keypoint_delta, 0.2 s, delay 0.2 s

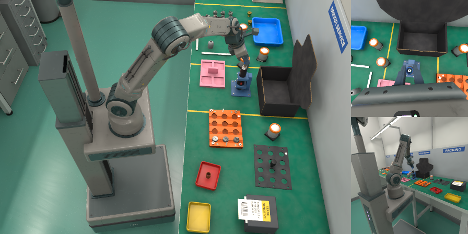R 323 1027 1044, 49 87 6, 10 0 -99, 18. Base. Camera 1229, 0 82 58, 100 0 0

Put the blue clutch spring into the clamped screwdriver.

R498524499503499483500499519 B500500500
